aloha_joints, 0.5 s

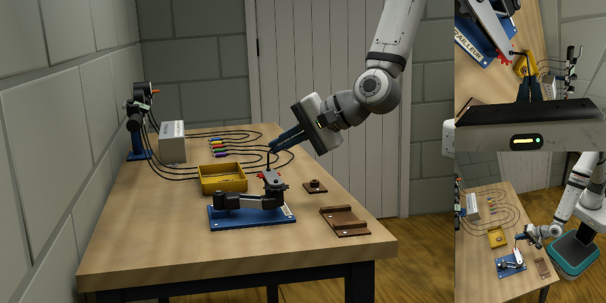R joints -13 38 116 75 -51 59, 661 -37 111, 62 -63 -48, 35 -32 88, 3. Torso joints 489. Camera 1099 828 352, -35 -91 -25, -93 37 -7
[-0.219, 0.661, 2.016, 1.307, -0.883, 1.033, 0.03, 0.489]

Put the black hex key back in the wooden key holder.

[-0.183, 0.628, 2.065, 1.138, -0.826, 1.090, 0.00, 0.489]
